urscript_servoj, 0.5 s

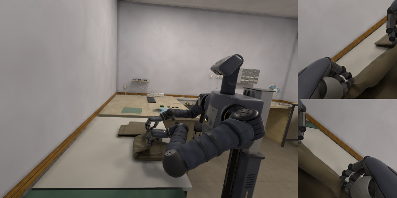R joints -5 57 -12 135 26 -43 35, 471 -220 88, 41 20 -89, 84 29 46, 0, tips 22 49 120, 28 60 126, 5 53 123, -13 52 122, -27 54 109. L joints 64 19 -96 127 -3 -99 95, 451 -38 87, 44 -12 -89, -88 11 -46, 0, tips 16 -53 119, 25 -60 127, 3 -53 125, -13 -49 121, -27 -50 109. Torso joints 645. Base. Camera 452 770 532, 3 -98 -20, -100 -5 6
servoj([-0.0880, 1.0002, -0.2041, 2.3557, 0.4466, -0.7500, 0.6159]) # right
rq_move(255) # right
set_thumb([0.022, 0.049, 0.120]) # right
set_index([0.028, 0.060, 0.126]) # right
set_middle([0.005, 0.053, 0.123]) # right
set_ring([-0.013, 0.052, 0.122]) # right
set_little([-0.027, 0.054, 0.109]) # right
servoj([1.1224, 0.3255, -1.6835, 2.2092, -0.0452, -1.7202, 1.6496]) # left
rq_move(255) # left
set_thumb([0.016, -0.053, 0.119]) # left
set_index([0.025, -0.060, 0.127]) # left
set_middle([0.003, -0.053, 0.125]) # left
set_ring([-0.013, -0.049, 0.121]) # left
set_little([-0.027, -0.050, 0.109]) # left
set_torso([0.645])
set_base([0.000, 0.000, 0.0000])

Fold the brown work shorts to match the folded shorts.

servoj([-0.2799, 0.9387, -0.1523, 2.3413, 0.3026, -0.6057, 0.6072]) # right
set_thumb([0.020, 0.072, 0.107]) # right
set_index([0.020, 0.038, 0.117]) # right
set_middle([0.005, 0.047, 0.120]) # right
set_little([-0.027, 0.053, 0.109]) # right
servoj([1.0580, 0.3060, -1.7961, 2.1853, -0.2016, -1.7378, 1.7160]) # left
set_thumb([0.020, -0.072, 0.108]) # left
set_index([0.019, -0.034, 0.116]) # left
set_middle([0.004, -0.045, 0.120]) # left
